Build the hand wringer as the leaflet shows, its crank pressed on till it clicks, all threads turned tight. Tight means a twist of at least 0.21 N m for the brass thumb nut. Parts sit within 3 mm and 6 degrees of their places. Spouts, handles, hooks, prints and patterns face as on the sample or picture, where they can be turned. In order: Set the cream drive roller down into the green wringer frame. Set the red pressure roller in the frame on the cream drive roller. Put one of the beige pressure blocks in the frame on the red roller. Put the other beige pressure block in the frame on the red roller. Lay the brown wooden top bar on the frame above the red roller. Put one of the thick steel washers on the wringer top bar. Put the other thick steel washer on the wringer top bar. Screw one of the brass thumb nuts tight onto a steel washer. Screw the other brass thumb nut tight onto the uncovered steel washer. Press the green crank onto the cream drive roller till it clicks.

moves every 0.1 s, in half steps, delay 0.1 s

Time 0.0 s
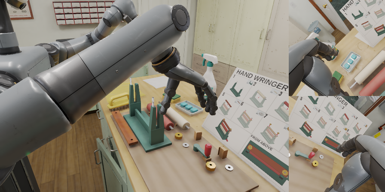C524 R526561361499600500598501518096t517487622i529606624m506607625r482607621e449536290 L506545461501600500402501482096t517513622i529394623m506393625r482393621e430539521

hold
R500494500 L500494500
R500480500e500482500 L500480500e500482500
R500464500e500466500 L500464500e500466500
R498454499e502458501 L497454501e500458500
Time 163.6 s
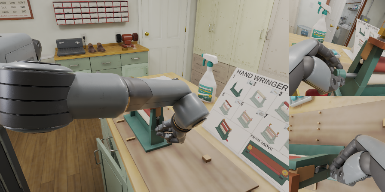C524 R512601393428546551565571527000t517540623i524551625m506549624r487541561e463527312 L481599470548545425412522457013t517468623i525438625m506439624r487445621e347587502

R498500505t500503499i500498499 L505498489
L505500489
L505498489
L501498492
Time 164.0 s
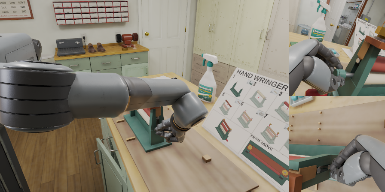C524 R512601394428546551565571527000t517540623i524551625m506549624r487541561e463527313 L482599468548546425412521457013t516468623i525438625m506439624r487445621e348589500

L500498496
hold
hold
L502498496
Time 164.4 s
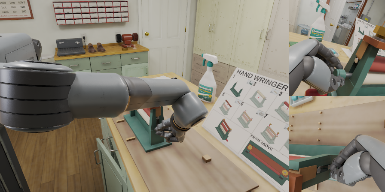C524 R512601394428546551565571527000t517540623i524552625m506549624r487541561e463527313 L482599467548546425412521457013t516468623i525438625m506439624r487445621e348590499

L503498493498500499500
R497500503 L503498488
R493500510 L504498486
R491500516 L506498483499500497500
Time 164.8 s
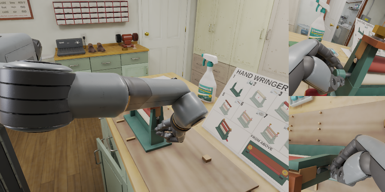C524 R512601394428547551565571527000t517540623i524551625m506549624r487541561e463527313 L483599466548545425412521457013t516468623i525438625m506439624r487445621e349591498

R488498521 L505498478
R487498525t500503499 L506498476t507460480i498525489m500511495r500504498
R486498527t500503499i500501500 L506498476498500499500
Ri500501500 L505498478r500505498
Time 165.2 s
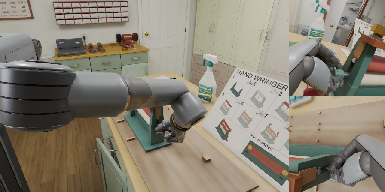C524 R512601394428547551565571526000t516539623i524549624m506549624r487541561e463527313 L484600465549545425413522456012t513468623i525439625m506439624r487445620e349593496

Rt500503499
R486496522 L504498482
R487496518i500502501e502494505 L501498487
R490496513t500502499e504494506 L501498494
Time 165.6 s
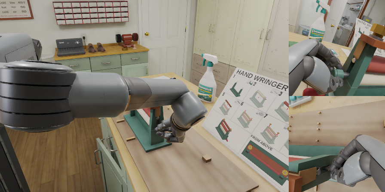C524 R512601394428547551565571526000t516539623i524550624m506549624r487541561e463527313 L484600465549545426413522455012t512467623i525439625m506439624r487445620e349593495

R493496506502498501500 L499498497
R497498501i500501500 L498498499
R499500497 L497498501
R500500496 L497498501
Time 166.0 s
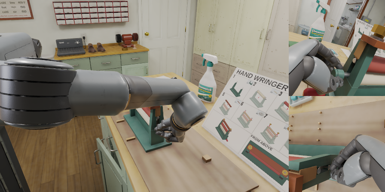C524 R512601394428546551565571527000t516540623i524551624m506549624r487541561e463526313 L483600466549544425413522456012t513468623i525439625m506439624r487445620e349592496

Ri500499500
hold
hold
R506498487t499500500i500501500m500503500r500500501 Lt504479493i499513496m500506498r500502499
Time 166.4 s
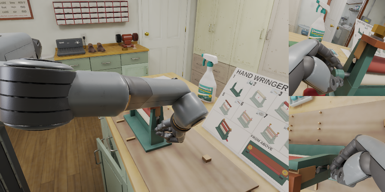C524 R512601393428546551565571527000t516540623i524552625m506549624r487541561e463526313 L483600466549544425413522456012t513467623i525439625m506439624r487445620e349592496

R511496472t499491501i501509501m500512501r500499503 Lt499500500i500501500m500501500r500500501
R519486454t499482501i502517501m500517501r500499505 Lt500501500i500499500m500499500r500499500
R524472443t500480501i502519500m500521501r500499505 Lt500501500i500499500m500498500r500498500
R525454441t501487500i501514499 Lt500501499i500498499m500498499r500497500
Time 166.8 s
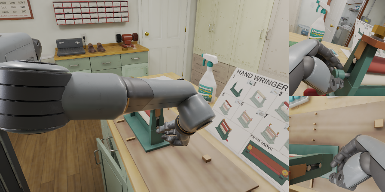C524 R516598384428546551565571527025t515525624i525567626m506566625r487540565e461526310 L483599466549544425413522456017t513470623i525437626m506437625r487444621e349591497

R522446446m500508500 Lt500502499i500498499m500498499r500497500
R517454462 L499500502t502508500i501492500m500491500r499487500
R512472474t501500500e496488498 L498500504t503512500i501488500m500485500r498482500
R506488487e499490502 L498492505t503513501i501487500m500485500r499486500
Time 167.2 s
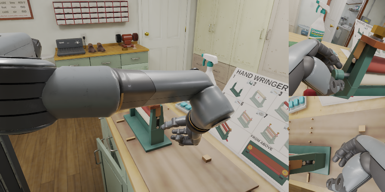C524 R519589376428546551565571527038t516519623i526574625m506574625r487540567e460524308 L483599466549544425413522456028t514475623i526431625m506431624r486436621e349591497

R502496496 L496482509m500493500r499489500
L495466522
L496452533t501501500i500499500
L500442544
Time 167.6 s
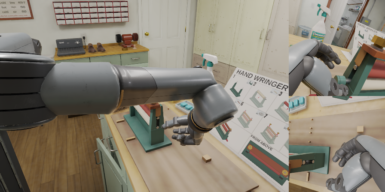C524 R520588375428546551565571527038t517519624i526574625m506574625r487540567e459523308 L482594469549544425413522456049t516486624i526421625m506421624r485422621e348589499

L505440553r500499500
L507442552
L508448545
L505462533
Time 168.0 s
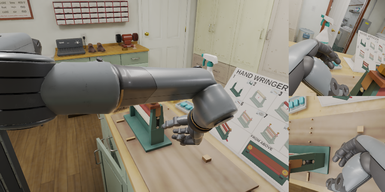C524 R520588375428546551565571527038t517519624i526574625m506574625r487540567e459523308 L483580481549544425413522456049t517486624i527421625m506421624r485421621e349577512

L502476521
L500490509
hold
hold
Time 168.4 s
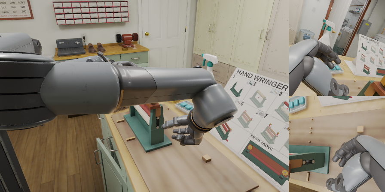C524 R520588375428546551565571527038t517519624i526574625m506574625r487540567e459523308 L484577484549544425413522456049t517486624i527421625m506421624r485421621e349575514

L500500500
hold
hold
hold
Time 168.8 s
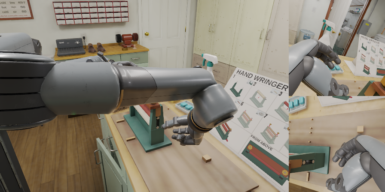C524 R520588375428546551565571527038t517519624i526574625m506574625r487540567e459523308 L484577484549544425413522456049t517486624i527421625m506421624r485421621e349575514

hold
hold
hold
hold
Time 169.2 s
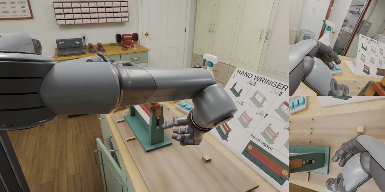C524 R520588375428546551565571527038t517519624i526574625m506574625r487540567e459523308 L484577484549544425413522456049t517486624i527421625m506421624r485421621e349575514

done
